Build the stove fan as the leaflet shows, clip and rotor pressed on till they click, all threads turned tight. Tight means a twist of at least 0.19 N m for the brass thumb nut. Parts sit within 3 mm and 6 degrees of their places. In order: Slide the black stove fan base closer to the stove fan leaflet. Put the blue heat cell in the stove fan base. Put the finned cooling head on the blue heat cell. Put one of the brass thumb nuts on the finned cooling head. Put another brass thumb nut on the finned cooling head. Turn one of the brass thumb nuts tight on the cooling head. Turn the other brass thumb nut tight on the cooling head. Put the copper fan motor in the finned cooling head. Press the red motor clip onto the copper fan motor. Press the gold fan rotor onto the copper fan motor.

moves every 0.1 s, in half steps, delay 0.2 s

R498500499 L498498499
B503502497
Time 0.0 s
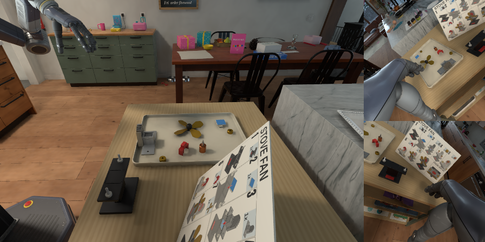C534 R384557308508599506598493480096t515488623i521606624m504606625r487607622l472604602e314556262 L405539424506599491402508520096t515512623i521394624m504394625r487393622l472396602e336541477

B510507491
B519514482
R505500504 L505504504 B528521473
B536527466
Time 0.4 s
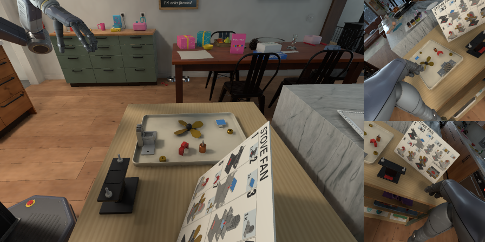C534 R385557308509599506597493478096t515488623i521606624m504606625r487607622l472604602e314556263 L408538422506599491403508522096t515512623i521394624m504394625r487393622l472396602e339541477

B543531460
B548534456
B551535453
B552536452
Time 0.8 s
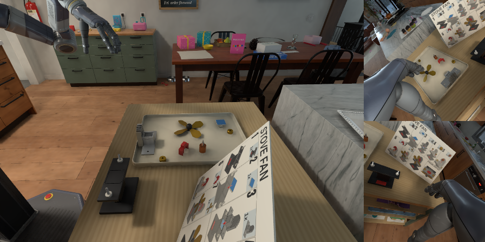C534 R399557308509599505594493466096t515488623i521606624m504606625r487607622l472604602e322555273 L436539419505599490407508535096t515512623i521394624m504394625r487393622l472396602e376541481

B551535452
B548533455
B543531459
B537527464
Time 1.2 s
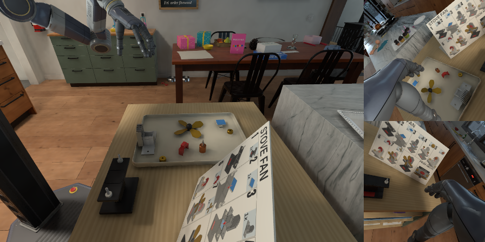C534 R413558305510599503588493452096t515488623i521606624m504606625r487607622l472604602e332555281 L467539408503599489413508548096t515512623i521394624m504394625r487393622l472396602e416541479

B530521471
B521515480
B512509489
hold
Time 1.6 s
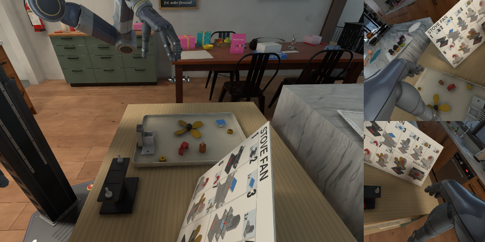C534 R421558302510600502583493444096t515488623i521606624m504606625r487607622l472604602e338556286 L485539400502599489417507556096t515512623i521394624m504394625r487393622l472396602e440541476

hold
hold
hold
hold
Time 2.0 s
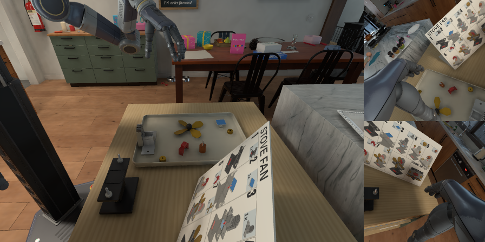C534 R421557301510599502583493444096t515488623i521606624m504606625r487607622l472604602e338556286 L484538399502599489418508556096t515512623i521394624m504394625r487393622l472396602e441541475

hold
hold
hold
hold
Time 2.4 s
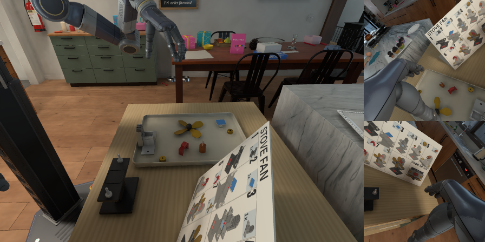C534 R422558301510599502583493444096t515488623i521606624m504606625r487607622l472604602e338555286 L485539399502599489418508556096t515512623i521394624m504394625r487393622l472396602e442541475

hold
hold
Ri498500500m500487500r500495501
Ri496500500m500461491r500472499l501485506
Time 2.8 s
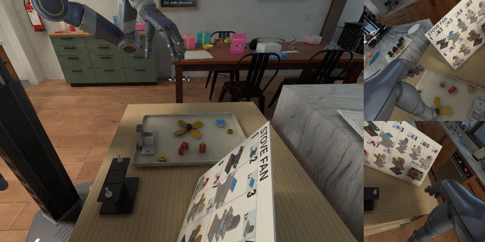C534 R421557301510599502583493444096t515488623i521606624m504606625r487607622l472604602e338556286 L485539399502599489418508556096t515512623i521394624m504394625r487393622l472396602e442541475

Ri495500500m501444468r501440477l505454502
Rm502454454r502442452l507437477
Ri498500500m502478460r505467448l506454454
Rr502493468l504483460
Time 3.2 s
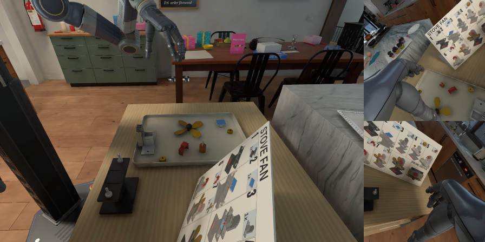C534 R421557301510599502583493444077t515488623i517605624m505556605r485558610l473571608e338556286 L485539399502599489418508556096t515512623i521394624m504394625r487393622l472396602e442541475

Rr500500489l500499479
Rr500500497l501500496
R505502504497498501500t500506501i500494501l501500496
R518510514493492501500t500512501i500489501
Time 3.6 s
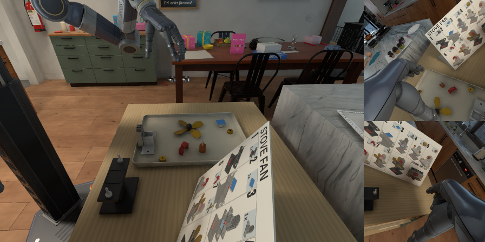C534 R421557301510599502583493444072t515488623i515605624m506544575r490540567l478539562e338556286 L485539399502599489418508556096t515512623i521394624m504394625r487393622l472396602e442541475

R535518525490486504500t500513501i500488501
R550524536484482508500t500505501i500495501
R558532543479478509500t500520501i500479501m500500498r500501498l500500499
R560536550477476508500t500505500i500495500m500499500r500501500l500500501e572480493
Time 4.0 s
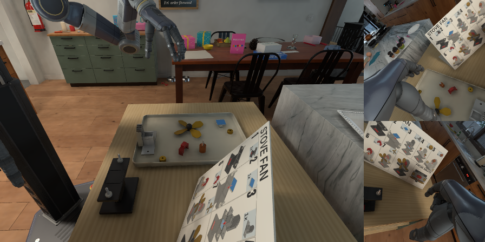C534 R429561306506600495588492453053t515500625i516593625m506544574r490540566l479539559e347554284 L485539399502599489418508556096t515512623i521394624m504394625r487393622l472396602e442541475

R556538558477476508500t501518499i501483499m500500499r500500499l500500499e576480499
R549540565477476508500t500495499i500507499m500500501r500500501l500500501e577484507
R540542570477474508500e575488518
R534544576477474510500e574492526
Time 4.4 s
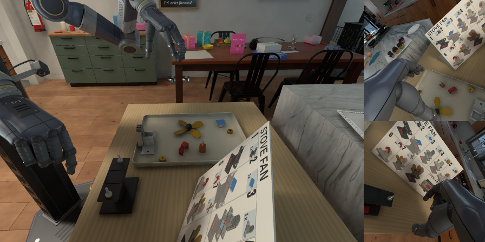C534 R442570318501598478596492472032t516514625i516579626m506544574r490540565l479539559e364549284 L485539399502599489418508556096t515512623i521394624m504394625r487393622l472396602e442541475

R528548580478474511500e573494534
R522554584479474509500e569498543
R519558577480478507500e558502543
R518562551484482507500e538504535
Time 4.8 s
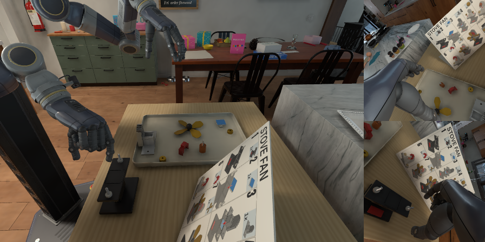C534 R448580333500593463599496490045t515506625i515588625m506544574r490541566l479539560e377548289 L485539399502599489418508556096t515512623i521394624m504394625r487393622l472396602e442541475

R520560521490488504500e515506521
R516548498496494500500e500506506
R512532487
R505514489
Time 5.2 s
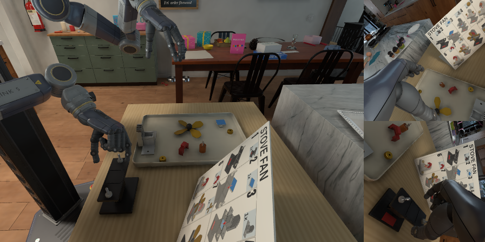C534 R453593342501588453600500502045t515506625i515588625m506544574r490541566l479539560e386549297 L485539400502599489418508556096t515512623i521394624m504394625r487393622l472396602e442541475

hold
hold
hold
hold
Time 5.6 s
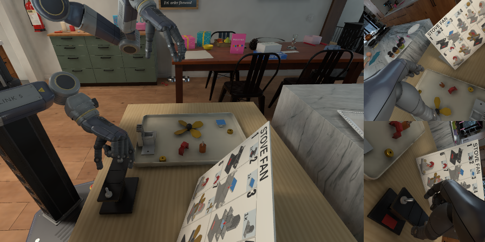C534 R454596340501588453600500502045t515506624i515588625m506544574r490541566l479539560e385549297 L485539399502599489418508556096t515512623i521394624m504394625r487393622l472396602e442541475

R496498498
hold
R496498498
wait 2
R498510495
R498520488
R497524486
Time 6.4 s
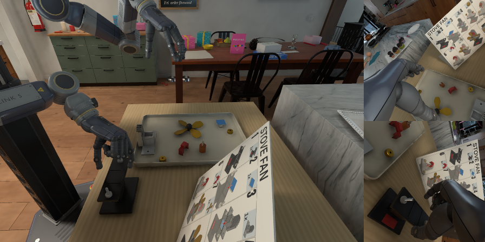C534 R454596340501588453600500502045t515506624i515588625m506544574r490541566l479539560e384550297 L485539399502599489418508556096t515512623i521394624m504394625r487393622l472396602e442541475

R497524486t500504500i500496500
R498520488t500505500i500495500
R497514492t500505500i500495500
R497506497t500504500i500495500
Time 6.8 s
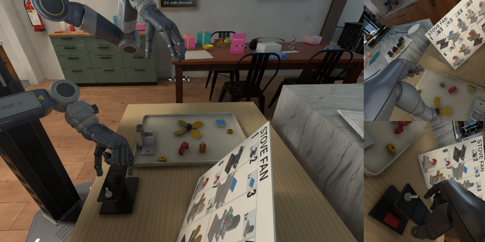C534 R454601337501588453600500502042t515508625i515586625m506544574r490541566l479539560e381551296 L485539399502599489418508556096t515512623i521394624m504394625r487393622l472396602e442541475

Rt500503500i500495500
Rt500503500i500495500
Rt500503500i500495500
Rt500503500i499500500
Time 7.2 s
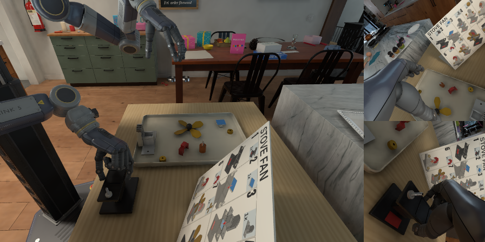C534 R454603336501588453600500502034t515512624i515580625m506544574r490541566l479539560e381552296 L485539399502599489418508556096t515512623i521394624m504394625r487393622l472396602e442541475

Rt500504500i500501500
Rt501507499i501491499m500500499r500500499l500500499
Rt502523496i503475495m500500497r500500497l501500497
Rt503538489i504461488
R498498499t504541486i505459485m500500497r500500497l501501497
R498492499t504544485i507458484m500500497r500500497l501500497
